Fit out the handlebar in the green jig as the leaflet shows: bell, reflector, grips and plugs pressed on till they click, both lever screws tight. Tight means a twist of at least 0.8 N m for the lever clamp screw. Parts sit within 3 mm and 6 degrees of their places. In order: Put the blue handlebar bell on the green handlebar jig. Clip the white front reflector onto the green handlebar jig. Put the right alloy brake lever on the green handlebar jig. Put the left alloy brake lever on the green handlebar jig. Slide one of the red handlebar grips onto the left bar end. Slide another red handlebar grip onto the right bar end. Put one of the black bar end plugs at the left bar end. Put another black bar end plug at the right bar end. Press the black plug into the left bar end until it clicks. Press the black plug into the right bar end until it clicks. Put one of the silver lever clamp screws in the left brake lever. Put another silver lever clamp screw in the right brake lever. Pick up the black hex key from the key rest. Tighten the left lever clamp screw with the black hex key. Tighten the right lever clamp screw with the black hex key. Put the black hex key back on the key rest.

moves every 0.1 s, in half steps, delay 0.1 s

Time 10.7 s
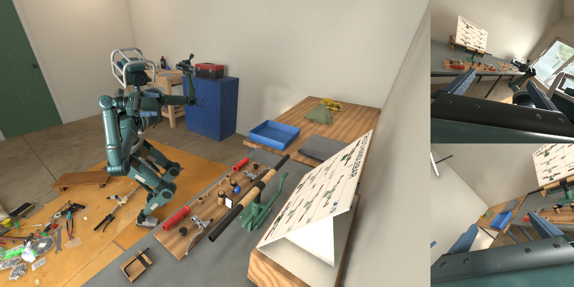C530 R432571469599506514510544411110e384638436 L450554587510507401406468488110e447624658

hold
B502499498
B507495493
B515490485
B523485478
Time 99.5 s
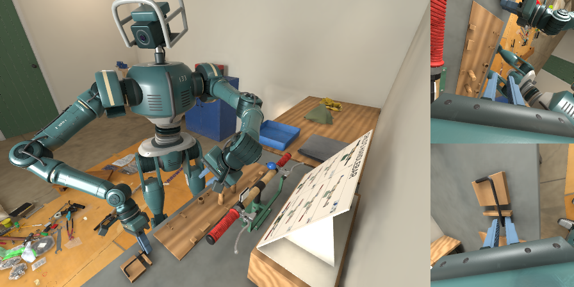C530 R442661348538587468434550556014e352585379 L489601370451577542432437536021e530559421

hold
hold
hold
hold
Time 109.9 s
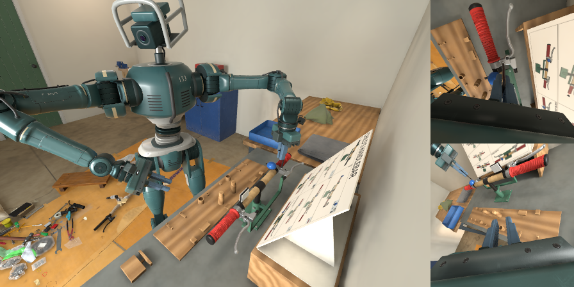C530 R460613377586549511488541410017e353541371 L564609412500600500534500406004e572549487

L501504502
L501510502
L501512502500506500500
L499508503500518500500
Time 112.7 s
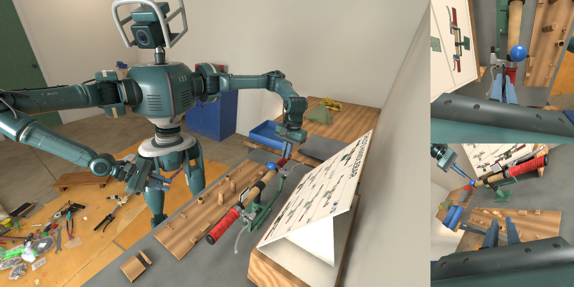C530 R460613377586549511488541410017e353541371 L571610416500600500441500581004e572550491

L502504495500538500500
L501504496502536499500
L501504496502536499500
L501504496502542499500
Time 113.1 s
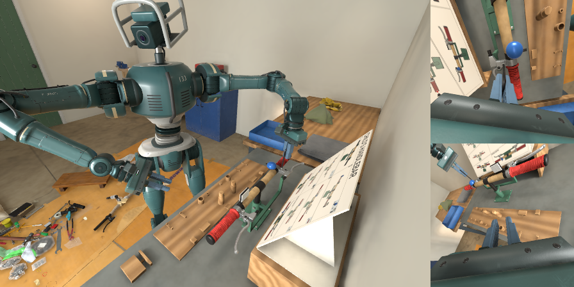C530 R460613377586549511488541410017e353541371 L571610415500600500464501593004e572551491

L501504491501568502500
L500504487501594502500e499496490
L497504486502608499500e500496487
L494504487502608499500e499498485
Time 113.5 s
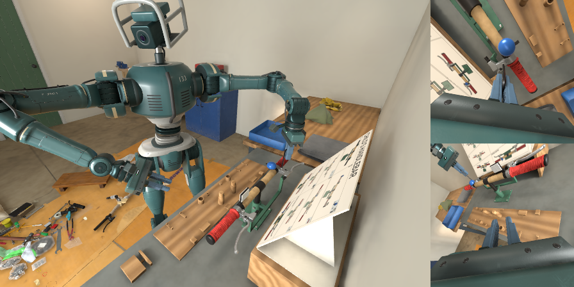C530 R460613377586549511488541410017e353541371 L572610414500600500510500599004e572550489

L495504491502584499500e500500487
L496504495501554502500
L497504497500540500500
L495504498500538500500
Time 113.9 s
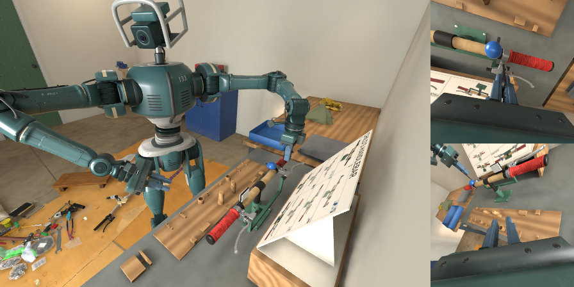C530 R460613377586549511488541410017e353541371 L571610412500600500565500576004e572550487

L495504498502538499500
L495504498502542499500
L492504496500566500500
L490504495501588502500
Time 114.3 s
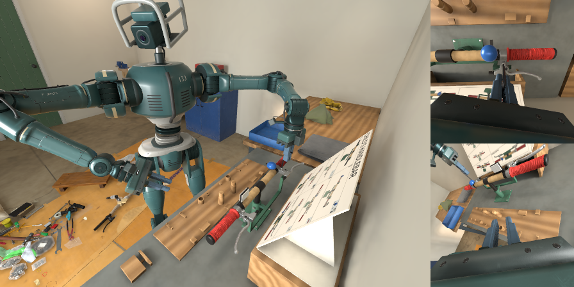C530 R460613377586549511488541410017e353541371 L570610411501600500584499555004e572550486

L492504496503564501500
L496504499
L498504501500504500500
hold
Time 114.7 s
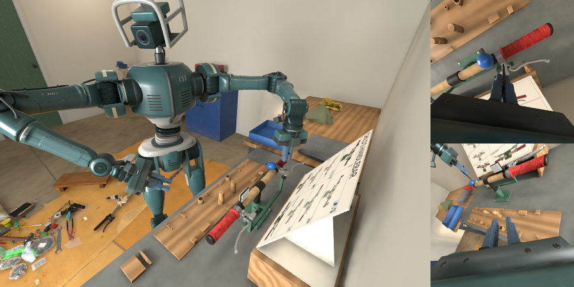C530 R460613377586549511488541410017e353541371 L569610410501600501599499515004e572551485

L500504500500498500500
L503504501500490500500
L503502501500482500500
L503494501500484500500
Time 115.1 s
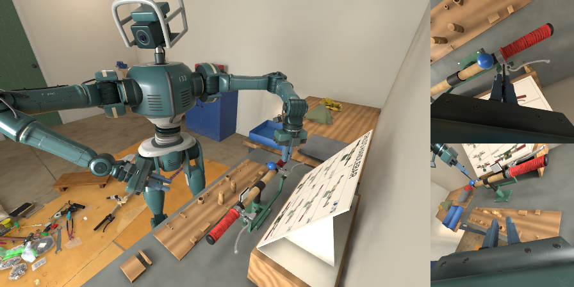C530 R460613377586549511488541410017e353541371 L569610410501600500598499517004e572551485

L500486500500492500500
L502486499498488501500
L503492501500472500500
L508498504500436500500e499492504
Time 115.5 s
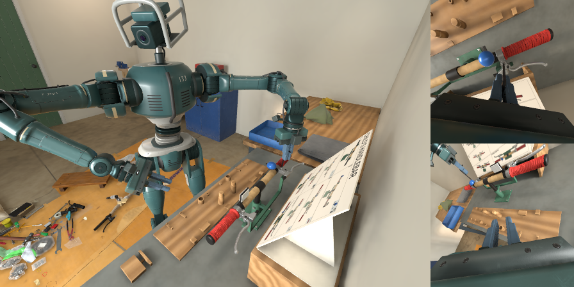C530 R460613377586549511488541410017e353541371 L569608410500600500596500526004e572550486

L511500507500404500500
L511500509498388501500
L508500512498382501500
L505500513497382499500
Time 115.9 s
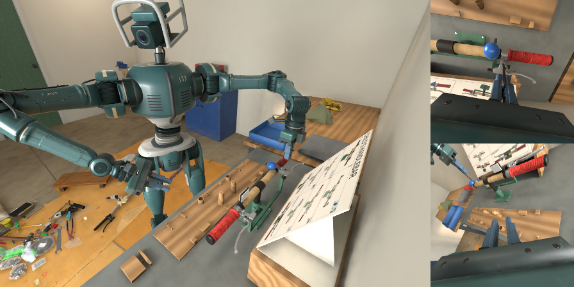C530 R460613377586549511488541410017e353541371 L571608412500600500564500577004e572550487

L503500514499382498500e500496517
L501500515498384501500e500496513
L496498514498384501500e500496517
L494500513498380501500
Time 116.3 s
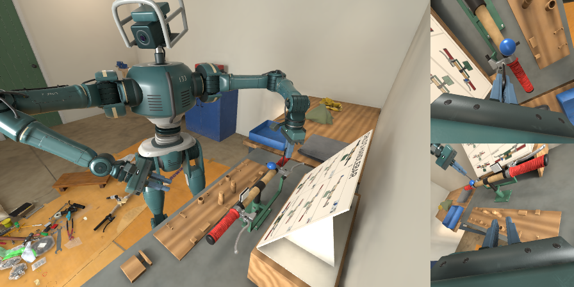C530 R460613377586549511488541410017e353541371 L572608415501600500484500599004e572550490

L491500511498382501500
L489500510500382500500
L487500506500382500500
L486500503498382501500e499496504
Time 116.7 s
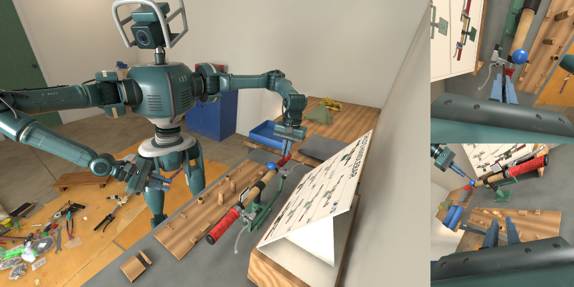C530 R460613377586549511488541410017e353541371 L570608417500600500415501552004e572550493

L485500501498384501500e500496500
L485500499498382501500e500498500
L486500496500380500500e500498494
L489500491500382500500e501498489
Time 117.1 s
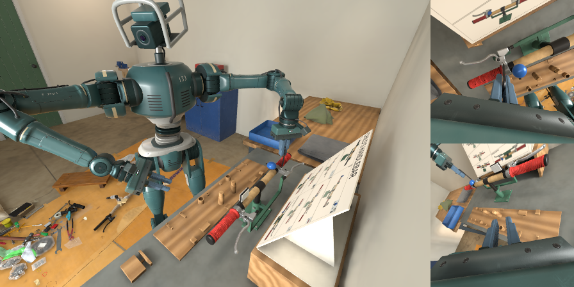C530 R460613377586549511488541410017e353541371 L567608418500600499405500470004e572550493

L490500489500382500500e501498489
L492500488498382501500e500498487
L495500487498384501500
L499500485498382501500
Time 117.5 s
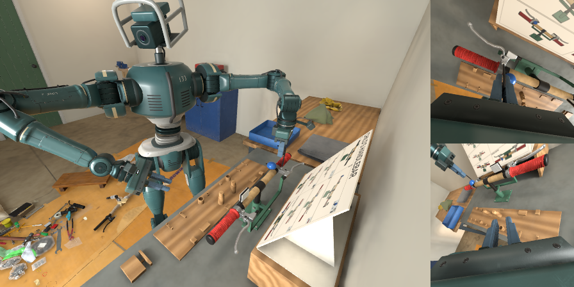C530 R460613377586549511488541410017e353541371 L565608416500600500460500408004e572549490

L501500485500382500500
L504500486500382500500
L506500487499388498500
L504500492499428498500e499494492
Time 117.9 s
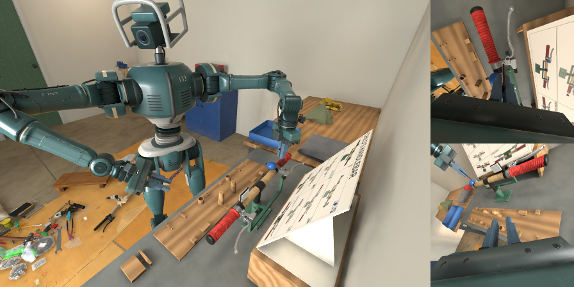C530 R460613377586549511488541410017e353541371 L565608412500600500543500410004e572550487

hold
hold
hold
L501504502
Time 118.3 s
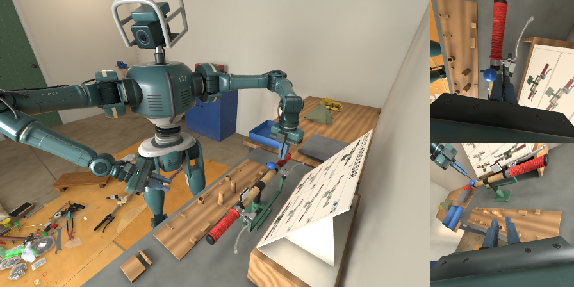C530 R460613377586549511488541410017e353541371 L565608411501600500569499428004e572549486

L501506502
L500510500
L500512500501502502500
L500510500501508502500
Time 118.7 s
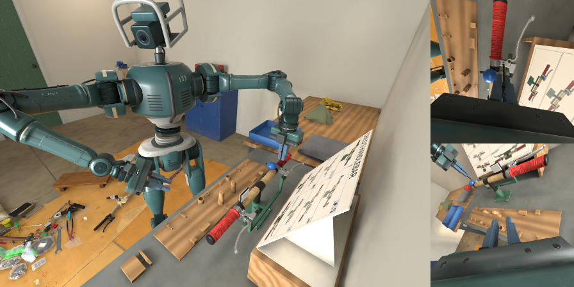C530 R460613377586549511488541410017e353541371 L565610412501600500569500427004e572549486

L499508503500520500500
L496506508500558500500
L496504512500596500500
L496504514501616502500
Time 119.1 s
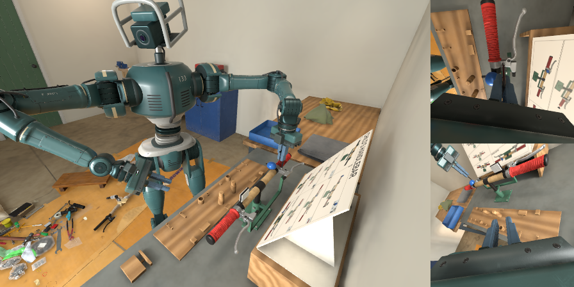C530 R460613377586549511488541410017e353541371 L565610412501600500544500410004e572550487

L499504515502620499500
L503506516502620499500e499496515
L506504517502622499500
L509504514502620499500
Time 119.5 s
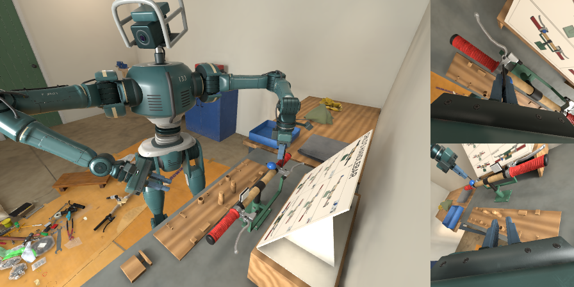C530 R460613377586549511488541410017e353541371 L565610415501600500461500408004e572550490

L512504511502620499500
L513504508503622501500
L517504507502622499500
L516506503500620500500e498496507
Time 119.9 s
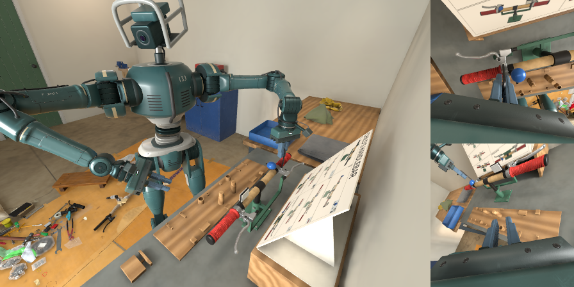C530 R460613377586549511488541410017e353541371 L567610417500600500404500472004e572550492

L516506499500622500500
L515506495502622499500
L514506493502622499500
L511506490502622499500
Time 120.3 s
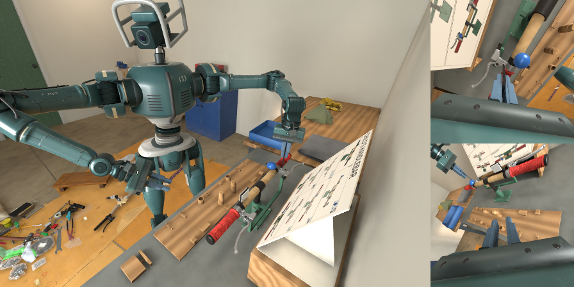C530 R460613377586549511488541410017e353541371 L570610417500600500416500555004e572550493

L509506489502622499500
L506506487502620499500e499496485
L504506486503620501500e500494481
L499506485502624499500
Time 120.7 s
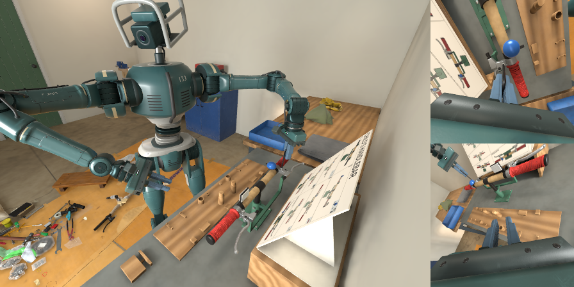C530 R460613377586549511488541410017e353541371 L572610415500600500488500599004e572550490

L497506484500622500500
L494506487500622500500
L490506489502622499500
L489506491502622499500
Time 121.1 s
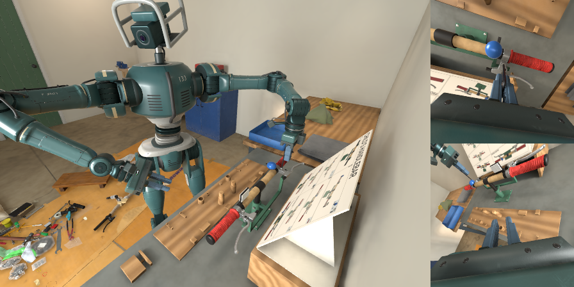C530 R460613377586549511488541410017e353541371 L571610412500600500569500572004e572550487

L487506494502612499500e499498490
L493504498500564500500e499494498
L498502501500512500500
L503494501500492500500
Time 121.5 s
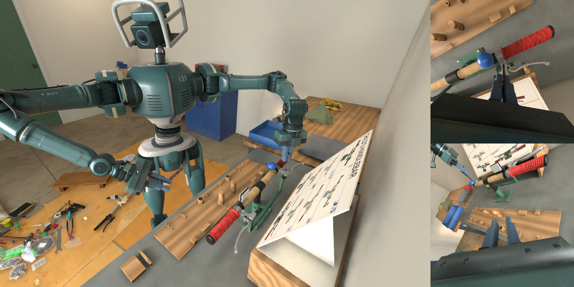C530 R460613377586549511488541410017e353541371 L569610410500600500598500520004e572550485

L501486502500492500500
L502486499500486500500
L503492501500472500500
L508498504500438500500
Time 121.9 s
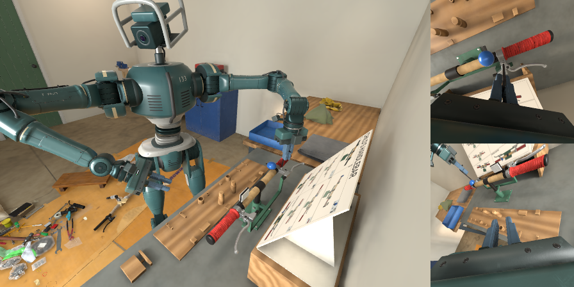C530 R460613377586549511488541410017e353541371 L569608411500600500595499530004e572549486

L511500507498404501500
L511500509498388501500
L508500512498382501500e500496513
L506500513500382500500
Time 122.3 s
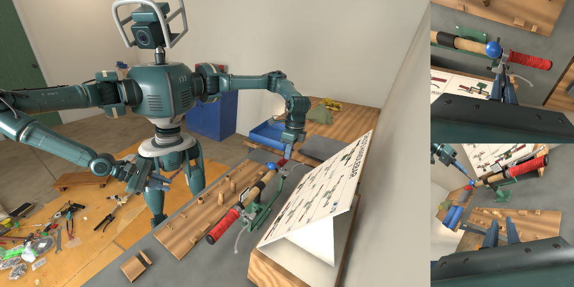C530 R460613377586549511488541410017e353541371 L571608412500600500555500584004e572550487

L503500514500382500500
L499502515500382500500
L497500516498382501500
L494500513498384501500
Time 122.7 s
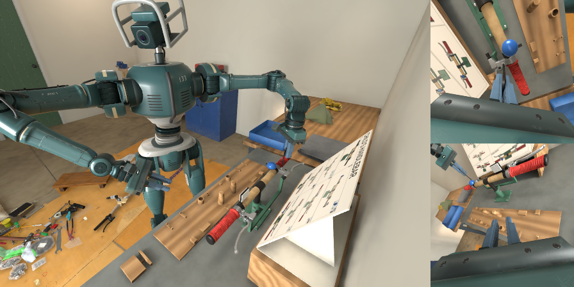C530 R460613377586549511488541410017e353541371 L571608415500600500472500596004e572550490

L491500511500384500500e499496509
L488500508500384500500e499492511
L487498506498384501500
L487500505500382500500
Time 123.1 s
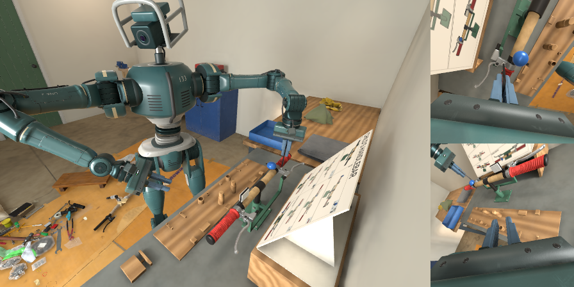C530 R460613377586549511488541410017e353541371 L569608417500600500409500543004e572549493

L485500501500382500500
L486500496500382500500
L485500494500382500500e500496494
L487500492500382500500e501496489
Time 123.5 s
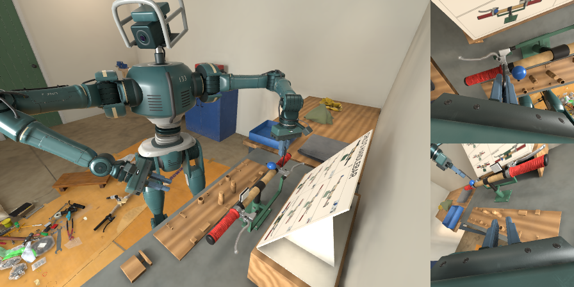C530 R460613377586549511488541410017e353541371 L567608417500600500408500460004e572550493

L490500489498380501500e500498487
L494500487498382501500e500498487
L495500487500382500500e500496487
L497500486500382500500e500498481
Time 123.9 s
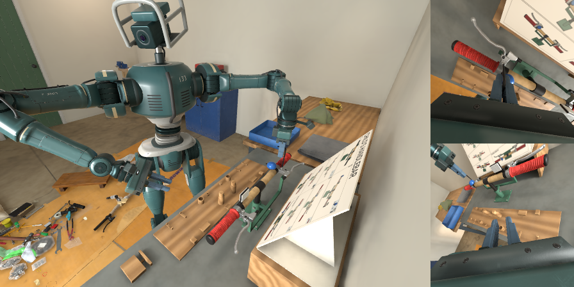C530 R460613377586549511488541410017e353541371 L565608415500600500471500404004e572549491

L501500485500382500500e500498487
L504500486500384500500
L506500487500390500500
L504500492500430500500
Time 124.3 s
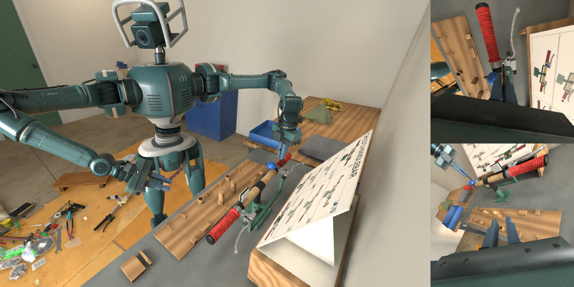C530 R460613377586549511488541410017e353541371 L565608412500600500552500414004e572549487

L501500497499472498500
L500500500
L500500500500500500500
hold
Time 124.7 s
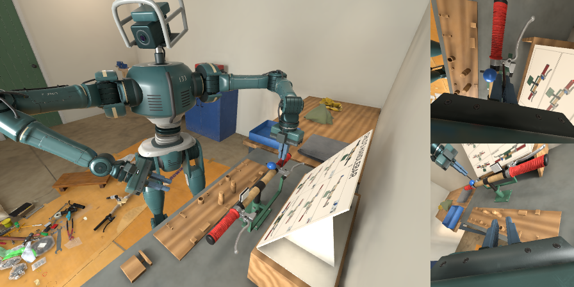C530 R460613377586549511488541410017e353541371 L565608412501600500569500428004e572549486

L500500500500498500500
L502502499500492500500
L503506501500486500500
L502508499
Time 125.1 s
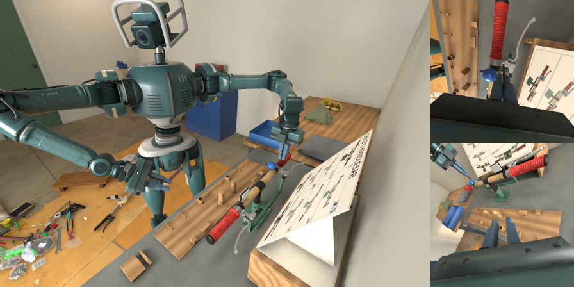C530 R460613377586549511488541410017e353541371 L566609411500600500572500430004e572549486

L500510500
L498510501500506500500
L499508503500520500500
L496504506500558500500
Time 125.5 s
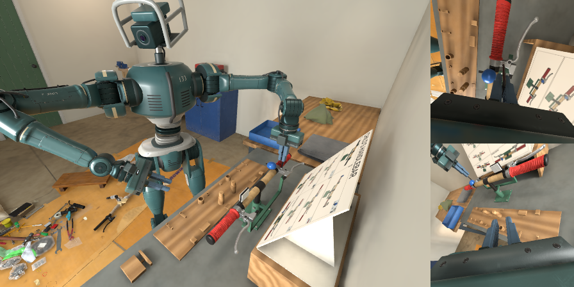C530 R460613377586549511488541410017e353541371 L565611411501600500572500430004e572550486

L493504511500596500500
L494504515500616500500e500496517
L499504515501620502500
L501504516503624501500
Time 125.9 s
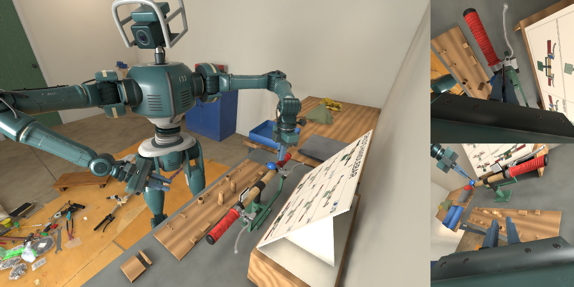C530 R460613377586549511488541410017e353541371 L564611414501600499512499401004e572550488

L505504515502622499500
L507504514502622499500
L511504513502622499500
L514504510502622499500e499494509
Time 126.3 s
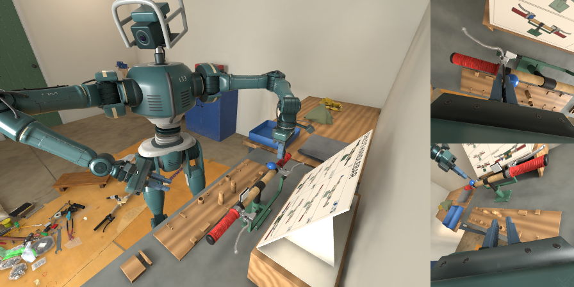C530 R460613377586549511488541410017e353541371 L565611417500600500431500428004e572550491

L515504507502622499500
L516504505500624500500
L517504500500624500500
L516504497502622499500
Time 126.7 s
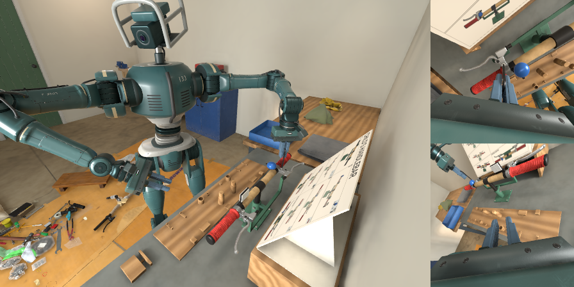C530 R460613377586549511488541410017e353541371 L568611418500600499400500507004e572550493

L514504493502622499500
L512504492502620499500
L511504488502622499500e499496485
L506504487502622499500e500494487
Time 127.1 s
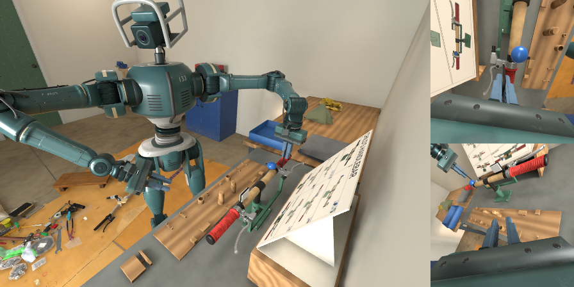C530 R460613377586549511488541410017e353541371 L571611416500600500442500581004e572551492

L504504486500622500500e500496487
L501506485500622500500
L497506484502622499500
L494504487502620499500
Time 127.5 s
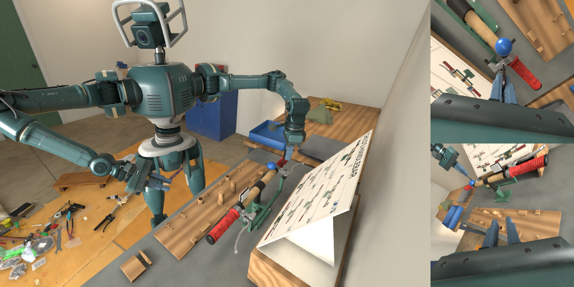C530 R460613377586549511488541410017e353541371 L572611413500600499526501597004e572550489

L492506488502620499500
L489506491501622502500
L487504494500614500500e499496490
L492504496500564500500
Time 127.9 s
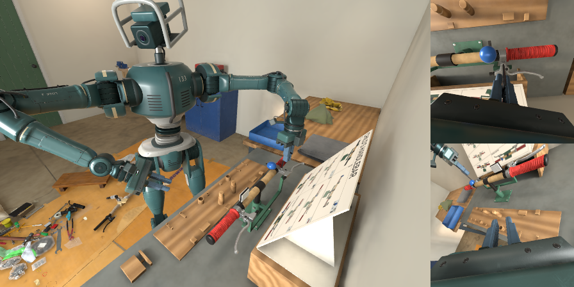C530 R460613377586549511488541410017e353541371 L570611411500600500590500543004e572551486

L499502498500512500500
L502494499500492500500
L501486502500492500500
L503486501500488500500
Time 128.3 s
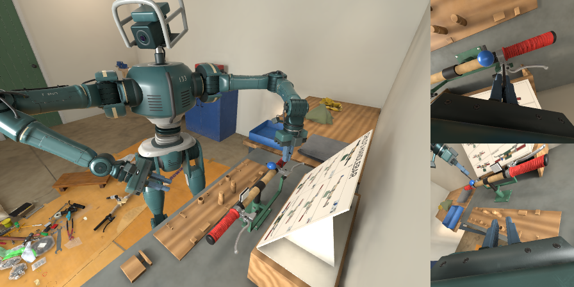C530 R460613377586549511488541410017e353541371 L569610411500600500595500531004e572550486

L503492501500474500500
L508498504500438500500
L511500507500402500500
L510500511500386500500
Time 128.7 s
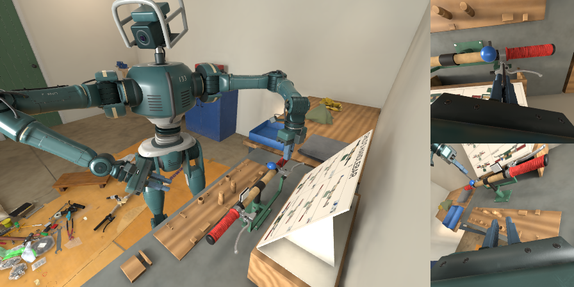C530 R460613377586549511488541410017e353541371 L570609411500600500581500559004e572549486

L506500513498382501500
L505500513498382501500e500498513
L503500514498382501500e500496513
L499500515500382500500e500494517
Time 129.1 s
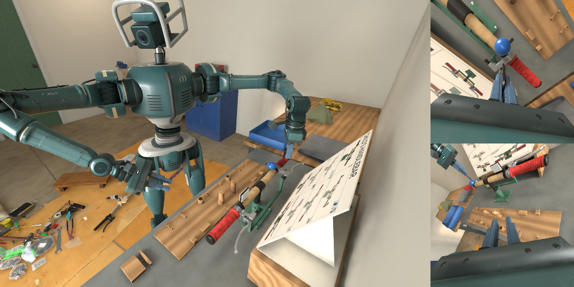C530 R460613377586549511488541410017e353541371 L572609414500600500508500600004e572550489

L497500516500382500500
L494500513500384500500
L491500510498382501500
L488500508498382501500
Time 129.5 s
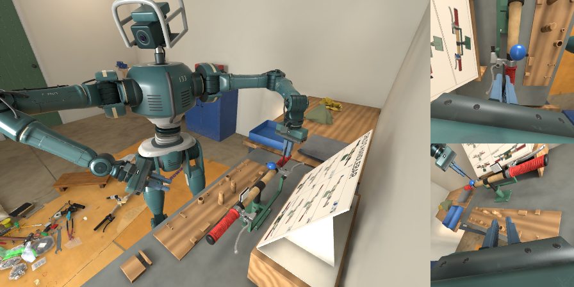C530 R460613377586549511488541410017e353541371 L571609417500600500430500572004e572549492

L486500507500382500500
L484500503500382500500e499496498
L485500499500382500500e500494500
L486500496498380501500e500496494
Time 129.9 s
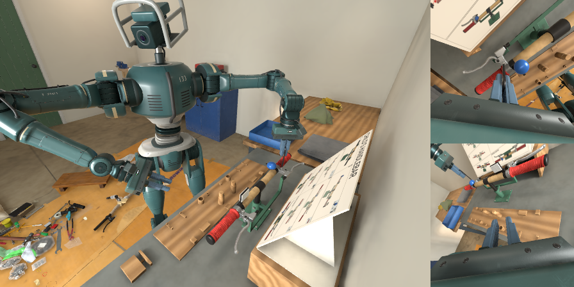C530 R460613377586549511488541410017e353541371 L568609418500600500400500494004e572550493

L487500494498384501500e500498494
L489500491500382500500e501498489
L490500489500382500500e501500489
L493500486500382500500e500496487
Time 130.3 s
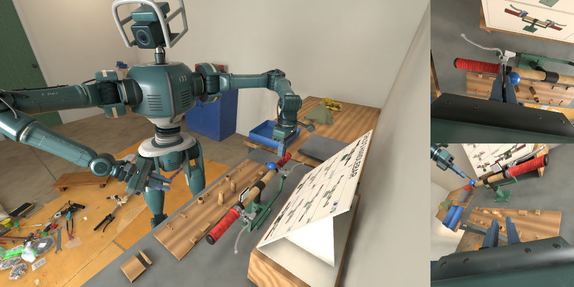C530 R460613377586549511488541410017e353541371 L565609416500600500439500421004e572549492

L495500485498382501500
L499498485498382501500
L504500486500380500500
L506500487500382500500
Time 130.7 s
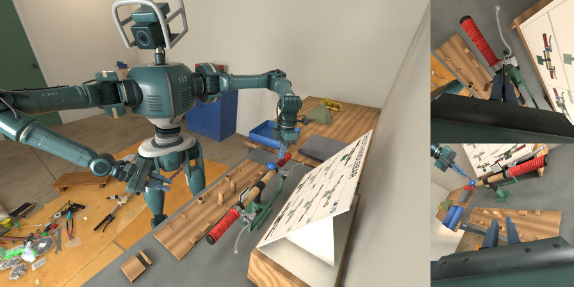C530 R460613377586549511488541410017e353541371 L565608413500600500520499402004e572549489

L506500487500392500500
L504500492500430500500
L501500497500474500500
hold
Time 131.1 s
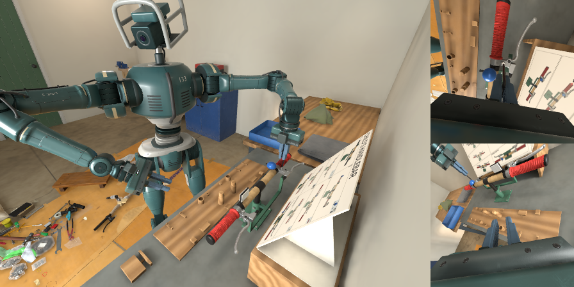C530 R460613377586549511488541410017e353541371 L566609411500600501574500432004e572549486

hold
L500502500500494500500e500496500
L502506499500490500500e500496500
L502508499e500498500
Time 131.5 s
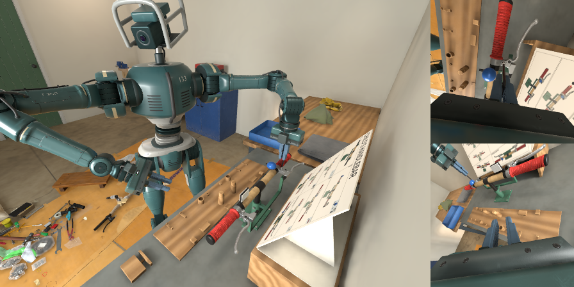C530 R460613377586549511488542410017e353541371 L566609411500600500576500435004e572549486

L500510500e500500500
L498510501500506500500
L499508503500520500500
L496504506500558500500
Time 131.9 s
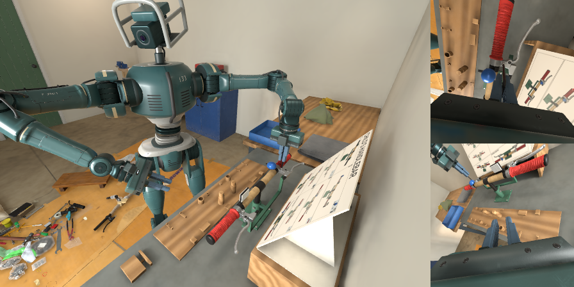C530 R460613377586549511488541410017e353541371 L566611411500600500575500434004e572549486

L493504511500596500500
L494504515500618500500
L497504516501622502500
L501504516502622499500e500498517
